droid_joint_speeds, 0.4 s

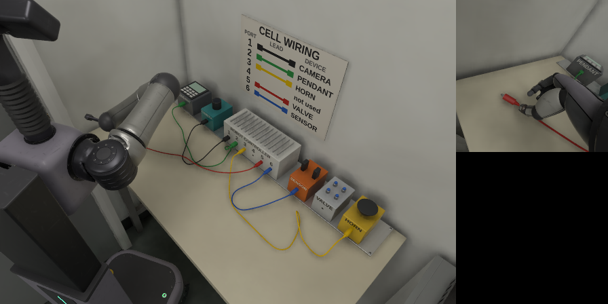R joints 101 6 53 111 35 57 -32, 433 144 47, 4 42 -91, 100 -9 0, 12, tips 13 22 104, 13 57 105, 6 36 62, -8 34 56. Torso joints 767. Base. Camera -305 -590 905, 65 23 -72, 33 -94 -1

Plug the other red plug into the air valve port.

[-0.02, -0.04, 0.00, -0.05, 0.00, -0.02, -0.02, 0.85, 0.000, 0.000, 0.000, 0.000, 0.000, 0.000, 0.000, 0.000, 0.000, 0.000, 0.000, 0.000, 0.000, 0.000, 0.000, 0.000]
